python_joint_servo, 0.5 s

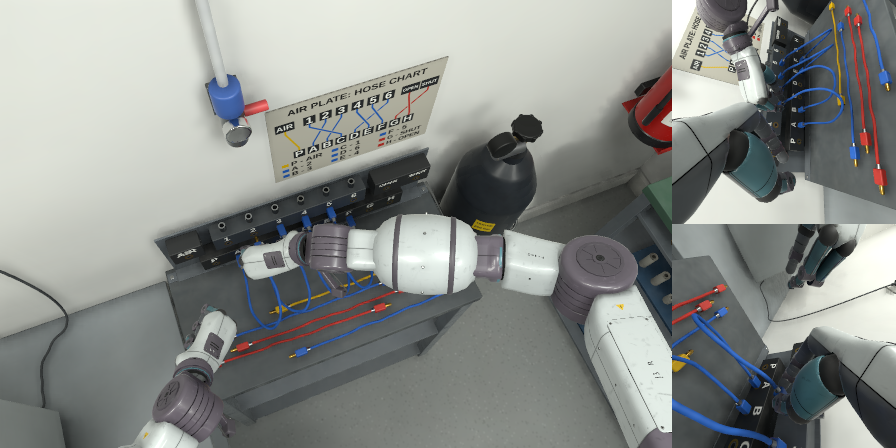R joints 80 23 -89 83 55 -29 -28, 799 124 919, 59 2 -81, 3 100 5, 2, tips 22 41 153, 24 72 155, 9 56 79. L joints 54 65 -62 118 26 -46 4, 668 291 957, 49 34 -80, -62 78 -4, 6, tips 22 -39 153, 24 -77 154, 9 -54 93. Torso joints 547. Base. Camera 347 153 2059, 36 -17 -92, -37 -93 2
right.servo_j([1.399, 0.394, -1.556, 1.443, 0.959, -0.514, -0.487])
right.gripper.move(0.002)
right.move_thumb(0.022, 0.041, 0.153)
right.move_index(0.024, 0.072, 0.155)
right.move_middle(0.009, 0.056, 0.079)
left.servo_j([0.943, 1.127, -1.077, 2.062, 0.460, -0.801, 0.076])
left.gripper.move(0.006)
left.move_thumb(0.022, -0.039, 0.153)
left.move_index(0.024, -0.077, 0.154)
left.move_middle(0.009, -0.054, 0.093)
torso.move(0.547)
base.move(0.000, 0.000, 0.000)

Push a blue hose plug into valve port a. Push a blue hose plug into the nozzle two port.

right.servo_j([1.444, 0.391, -1.613, 1.409, 1.128, -0.467, -0.620])
right.gripper.move(0.000)
right.move_thumb(0.026, 0.059, 0.148)
right.move_index(0.026, 0.056, 0.149)
left.move_index(0.024, -0.078, 0.154)
